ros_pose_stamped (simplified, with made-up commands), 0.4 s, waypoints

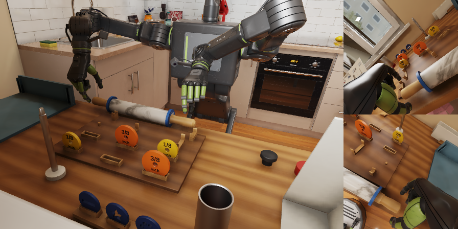R 419 -304 69, -37 18 -91, 93 0 -37, 39, tips 15 9 124, 15 84 126, 7 43 75, -10 40 66, -21 39 59. L 399 46 66, 40 13 -91, -91 -2 -40, 40, tips 15 -9 124, 15 -84 125, 6 -43 74, -10 -40 66, -22 -39 59. Camera 1047 240 378, -84 -32 -44, -38 93 4
right_pose: {position: {x: 0.4195, y: -0.3037, z: 0.0686}, orientation: {x: -0.705, y: -0.678, z: 0.071, w: 0.195}}
right_gripper: {position: 0.0393}
right_thumb: {thumb_x: 0.0149, thumb_y: 0.0093, thumb_z: 0.1242}
right_index: {index_x: 0.0152, index_y: 0.0840, index_z: 0.1256}
right_middle: {middle_x: 0.0066, middle_y: 0.0432, middle_z: 0.0747}
right_ring: {ring_x: -0.0097, ring_y: 0.0398, ring_z: 0.0657}
right_little: {little_x: -0.0215, little_y: 0.0386, little_z: 0.0592}
left_pose: {position: {x: 0.3986, y: 0.0462, z: 0.0655}, orientation: {x: -0.708, y: 0.673, z: -0.103, w: 0.188}}
left_gripper: {position: 0.0398}
left_thumb: {thumb_x: 0.0149, thumb_y: -0.0088, thumb_z: 0.1244}
left_index: {index_x: 0.0151, index_y: -0.0838, index_z: 0.1255}
left_middle: {middle_x: 0.0065, middle_y: -0.0432, middle_z: 0.0741}
left_ring: {ring_x: -0.0096, ring_y: -0.0399, ring_z: 0.0657}
left_little: {little_x: -0.0216, little_y: -0.0392, little_z: 0.0592}

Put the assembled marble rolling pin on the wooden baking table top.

right_pose: {position: {x: 0.4272, y: -0.3068, z: 0.1315}, orientation: {x: -0.705, y: -0.678, z: 0.071, w: 0.195}}
right_gripper: {position: 0.0397}
right_thumb: {thumb_x: 0.0148, thumb_y: 0.0094, thumb_z: 0.1242}
right_index: {index_x: 0.0152, index_y: 0.0842, index_z: 0.1256}
right_middle: {middle_x: 0.0066, middle_y: 0.0431, middle_z: 0.0747}
right_ring: {ring_x: -0.0097, ring_y: 0.0397, ring_z: 0.0658}
right_little: {little_x: -0.0207, little_y: 0.0388, little_z: 0.0595}
left_pose: {position: {x: 0.3903, y: 0.0442, z: 0.1291}, orientation: {x: -0.708, y: 0.673, z: -0.103, w: 0.187}}
left_gripper: {position: 0.0397}
left_thumb: {thumb_x: 0.0154, thumb_y: -0.0087, thumb_z: 0.1249}
left_index: {index_x: 0.0152, index_y: -0.0840, index_z: 0.1255}
left_ring: {ring_x: -0.0096, ring_y: -0.0398, ring_z: 0.0657}
left_little: {little_x: -0.0212, little_y: -0.0392, little_z: 0.0587}
